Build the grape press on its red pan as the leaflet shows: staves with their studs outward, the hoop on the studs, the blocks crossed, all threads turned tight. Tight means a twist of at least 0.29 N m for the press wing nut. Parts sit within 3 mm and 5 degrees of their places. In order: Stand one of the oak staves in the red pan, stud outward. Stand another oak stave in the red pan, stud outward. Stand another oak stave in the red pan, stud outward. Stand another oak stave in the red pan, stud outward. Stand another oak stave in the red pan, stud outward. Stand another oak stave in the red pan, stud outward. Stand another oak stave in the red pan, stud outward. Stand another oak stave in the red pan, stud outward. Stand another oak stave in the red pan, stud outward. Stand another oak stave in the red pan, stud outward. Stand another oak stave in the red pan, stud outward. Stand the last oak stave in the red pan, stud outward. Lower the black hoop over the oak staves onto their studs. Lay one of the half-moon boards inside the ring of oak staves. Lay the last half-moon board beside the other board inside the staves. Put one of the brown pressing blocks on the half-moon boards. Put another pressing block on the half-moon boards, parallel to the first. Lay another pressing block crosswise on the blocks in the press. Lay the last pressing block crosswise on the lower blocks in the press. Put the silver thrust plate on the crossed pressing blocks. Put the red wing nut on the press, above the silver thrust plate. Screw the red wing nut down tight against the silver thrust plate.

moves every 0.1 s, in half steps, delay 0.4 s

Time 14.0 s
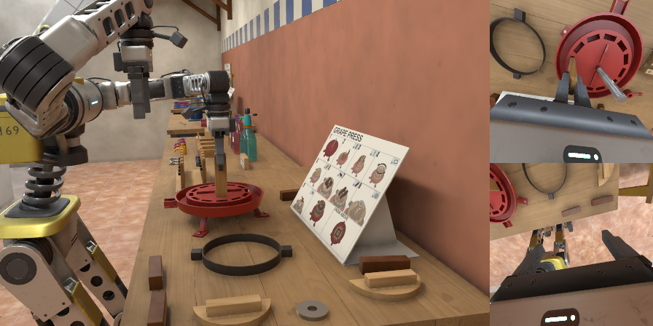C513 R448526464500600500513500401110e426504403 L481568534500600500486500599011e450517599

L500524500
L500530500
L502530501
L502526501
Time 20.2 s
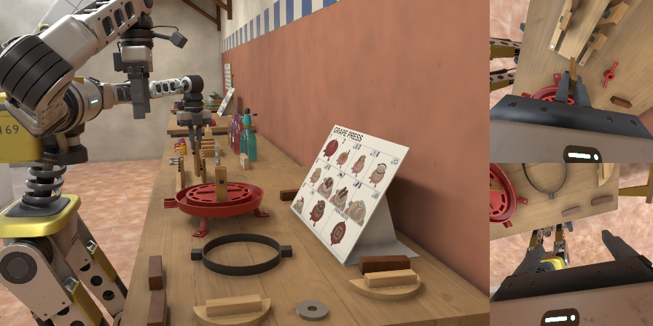C513 R447526464500600500513500401110e426504403 L459570608500600500589500545011e397522650

L576488415500424497500
L555488403500424497500
L534488390501424498500
L515488379500426500500
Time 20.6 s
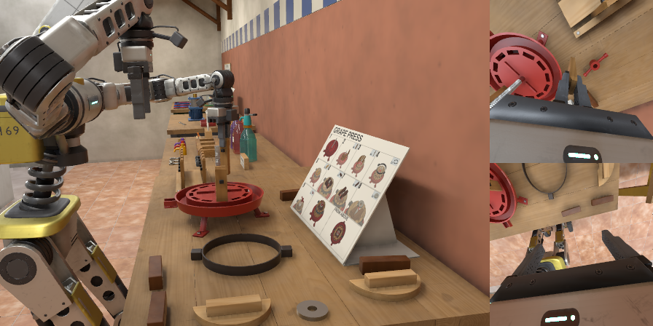C513 R448526464500600500513500401110e426504403 L483567597499600500554500584011e422521639

L500488372498428499500
L490490372498430499500
L486498379500436500500
L486508392500442500500
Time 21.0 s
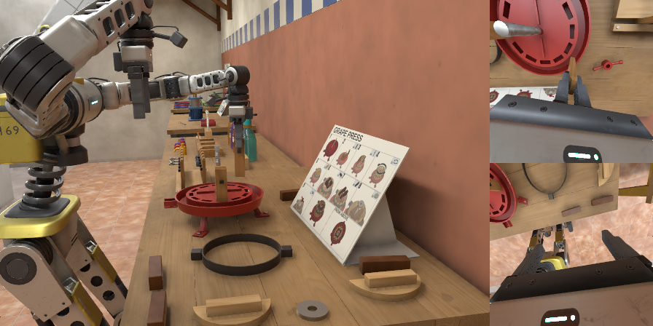C513 R448526464500600500513500401110e426504403 L494564575499600501500499600011e438519623

L490520421498458499500
L494528451498474499500
L498526477499486502500
L499518492
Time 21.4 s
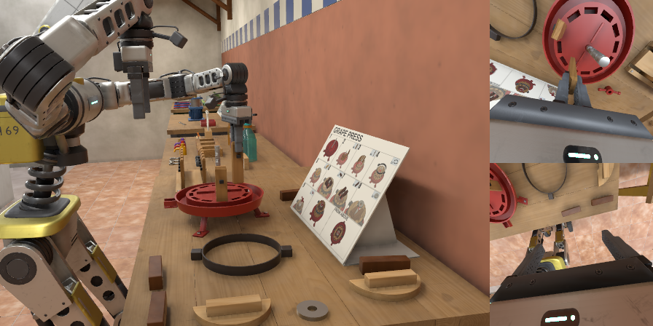C513 R447526463500600500513500401110e426504403 L492563548499600500453499588011e447517607

L500510500
hold
hold
hold
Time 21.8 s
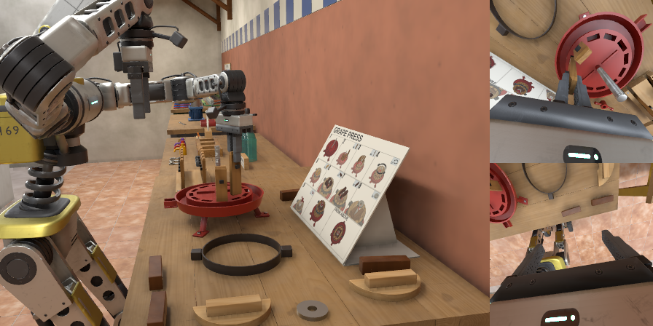C513 R448526464500600500513500401110e426504403 L491568539500600500438500579011e450519598

L499510502500500497500
L499522502
L499530502
L500532500
L500526500
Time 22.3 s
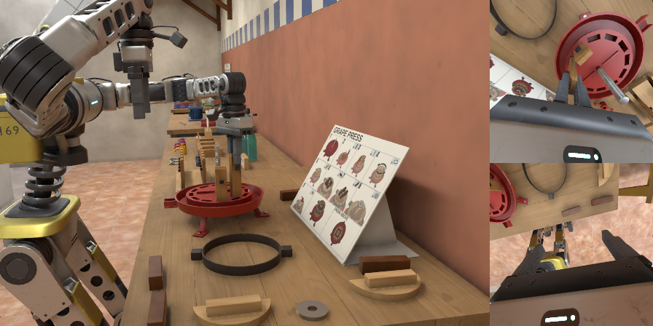C513 R448526463500600500513500401110e426504403 L491569539500600500438500579011e450520598

L500516500
hold
L500502500
hold
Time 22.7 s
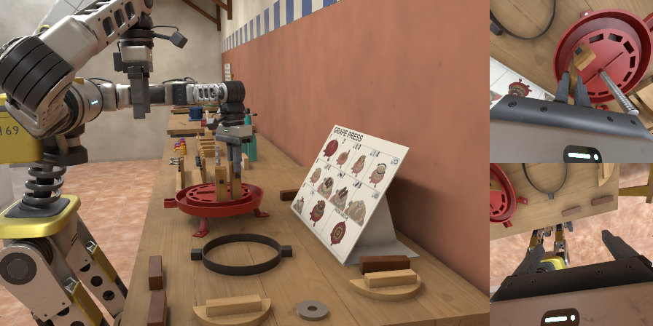C513 R448526463500600500513500401110e426504403 L491575539500600499438501578011e450523599

hold
L500500500500500500515
hold
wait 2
L500492500
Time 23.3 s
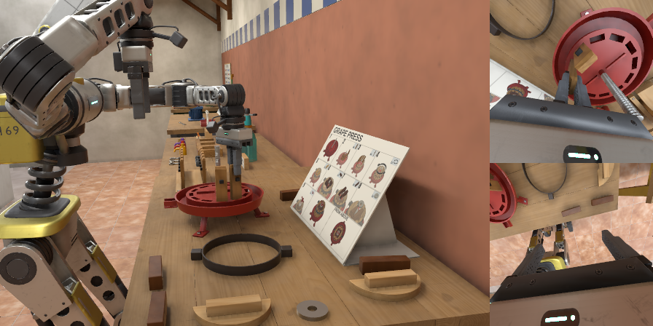C513 R447526464500600500513500401110e426504403 L491577539500600499438501578011e450524599

L500478500
L499452502
L498420506500504500500
L491402526501518498500
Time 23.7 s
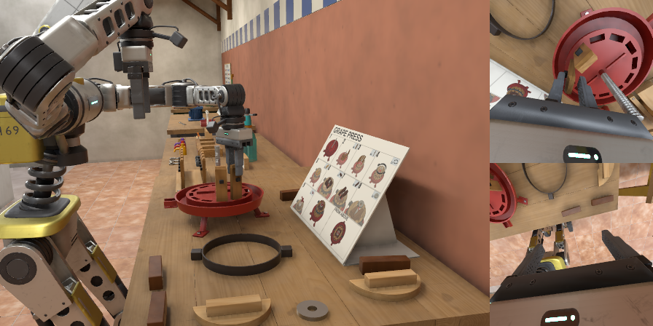C513 R447526464500600500513500401110e426504403 L491577539500600499438501578026e450524599

L481402557500538500500
L471422585502556501500e467460571
L464448603502568501500e453464588
L460472610502574501500e443478593
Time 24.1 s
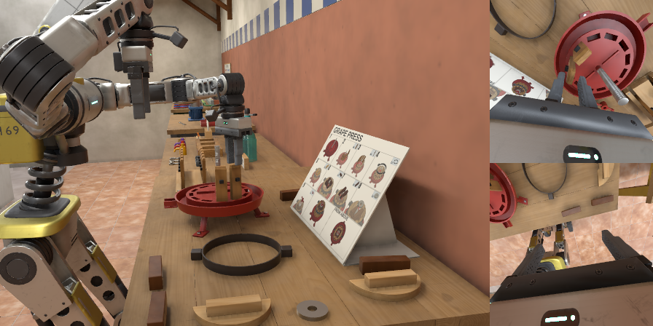C513 R448526464500600500513500401110e426504403 L490567540501600499439501579026e450519600

L461488613502576501500e440502591
L462498614502576501503e437518585
L462506614502576501500e431522580
L461512613502576501500e422520575
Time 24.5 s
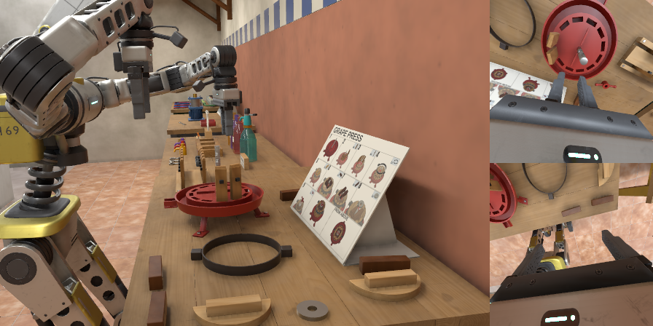C513 R448526464500600500513500401110e426504403 L485550556501600500473500596026e443510613

L462518611502576501500
L462524611500576500500
L461530613500576500500
L462540611502576501500
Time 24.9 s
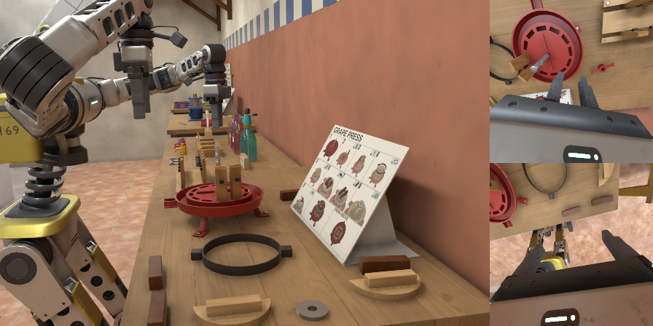C513 R448526464500600500513500401110e426504403 L476548580501600500528500596029e429512632

L463554607502574501500
L468570595502566501500
L473582576500552500500
L482580550500536500500
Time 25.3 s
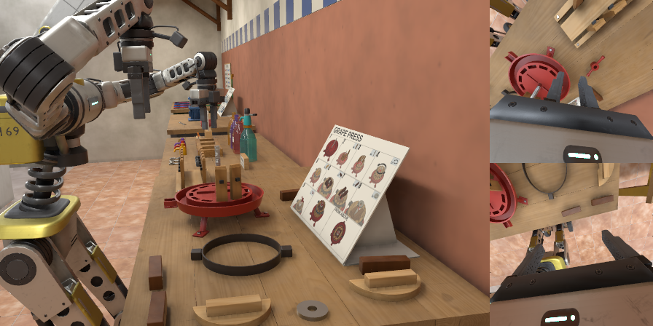C513 R448526464500600500513500401110e426504403 L468553605501600499575500566029e410517645

L491568526501520498500
L497548510503508500500
L500530503
L502514501500500500500
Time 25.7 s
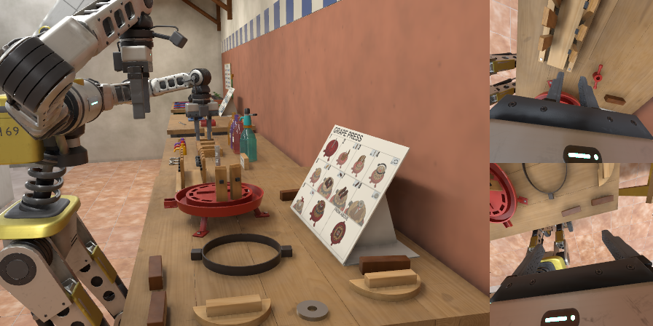C513 R447526464500600500513500401110e426504403 L460568625500600499597500524029e394523651

hold
hold
hold
L501514498
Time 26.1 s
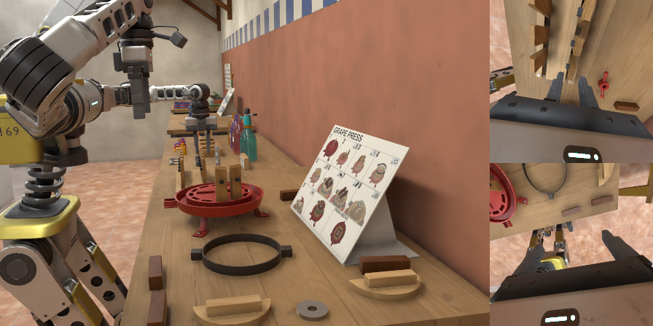C513 R447526464500600500513500401110e426504403 L459578629500600500599500515029e391525652

L501528498
L500540500e503500500
L500544500
L501534498
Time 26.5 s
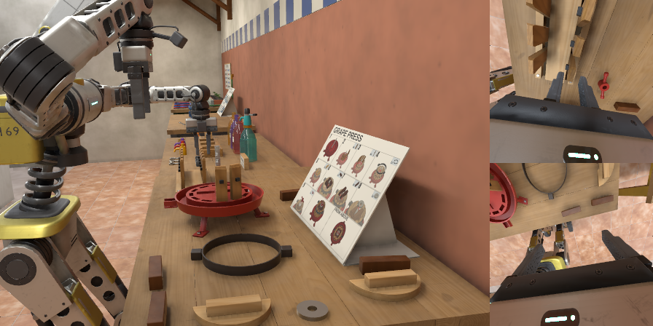C513 R447526463500600500513500401110e426504403 L459580629501600500599499515029e391525652

L500520500500500500471
L500506500
L500502500
hold
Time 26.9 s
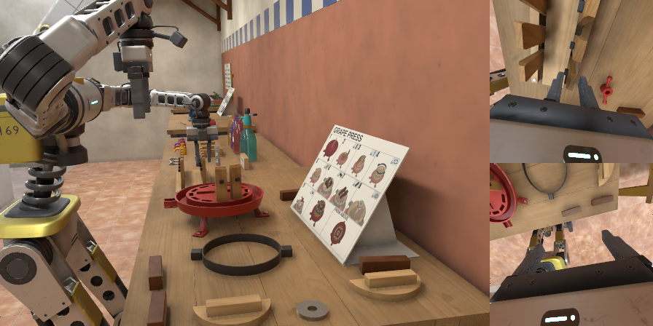C513 R447526464500600500513500401110e426504403 L459587629501600500599500515029e391526652

L500500500
L500488500
L501468498
L499438494
L498414483500496500500
